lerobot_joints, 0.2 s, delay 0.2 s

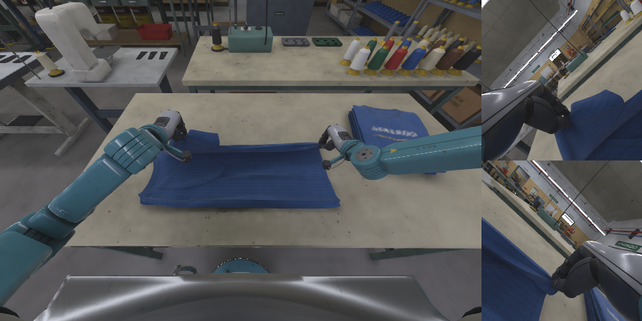R joints -67 129 28 111 -17 -52 135, 566 -315 75, 47 0 -88, 88 0 47, 0, tips 15 34 124, 21 46 124, 5 46 124. L joints 35 39 -38 132 2 -82 52, 519 188 165, 43 0 -90, -90 0 -43, 0, tips 13 -37 125, 22 -49 125, 3 -50 125. Torso joints 287. Base. Head 0 54. Camera 147 0 533, 58 0 -81, 0 -100 0
{"right_j1.pos": -66.9, "right_j2.pos": 128.9, "right_j3.pos": 28.2, "right_j4.pos": 111.2, "right_j5.pos": -16.5, "right_j6.pos": -52.1, "right_j7.pos": 135.1, "right_grip.pos": 0, "right_thumb_x.pos": 15.1, "right_thumb_y.pos": 34.5, "right_thumb_z.pos": 123.8, "right_index_x.pos": 21.2, "right_index_y.pos": 46.3, "right_index_z.pos": 124.3, "right_middle_x.pos": 4.7, "right_middle_y.pos": 46.4, "right_middle_z.pos": 124.1, "left_j1.pos": 35.2, "left_j2.pos": 38.8, "left_j3.pos": -38.3, "left_j4.pos": 132.2, "left_j5.pos": 2.3, "left_j6.pos": -81.6, "left_j7.pos": 51.9, "left_grip.pos": 0, "left_thumb_x.pos": 12.9, "left_thumb_y.pos": -37.5, "left_thumb_z.pos": 124.6, "left_index_x.pos": 22.0, "left_index_y.pos": -48.9, "left_index_z.pos": 125.2, "left_middle_x.pos": 2.5, "left_middle_y.pos": -49.6, "left_middle_z.pos": 124.7, "t1.pos": 287.5, "forward.pos": 0.0, "left.pos": 0.0, "turn_left.pos": 0.0, "pan.pos": 0.0, "tilt.pos": 54.3}

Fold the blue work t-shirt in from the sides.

{"right_j1.pos": -66.2, "right_j2.pos": 133.4, "right_j3.pos": 20.6, "right_j4.pos": 112.6, "right_j5.pos": -23.2, "right_j6.pos": -61.1, "right_j7.pos": 145.2, "right_grip.pos": 0, "right_thumb_x.pos": 18.1, "right_thumb_y.pos": 63.5, "right_thumb_z.pos": 111.8, "right_index_x.pos": 18.4, "right_index_y.pos": 28.8, "right_index_z.pos": 115.4, "right_middle_x.pos": 5.1, "right_middle_y.pos": 37.8, "right_middle_z.pos": 119.3, "left_j1.pos": 28.6, "left_j2.pos": 41.0, "left_j3.pos": -39.6, "left_j4.pos": 136.3, "left_j5.pos": -6.8, "left_j6.pos": -77.8, "left_j7.pos": 55.5, "left_grip.pos": 0, "left_thumb_x.pos": 18.4, "left_thumb_y.pos": -68.4, "left_thumb_z.pos": 110.8, "left_index_x.pos": 18.3, "left_index_y.pos": -29.3, "left_index_z.pos": 115.6, "left_middle_x.pos": 5.2, "left_middle_y.pos": -41.4, "left_middle_z.pos": 120.2, "t1.pos": 285.9, "forward.pos": 0.2, "left.pos": 0.0, "turn_left.pos": 0.0, "pan.pos": -0.1, "tilt.pos": 54.3}
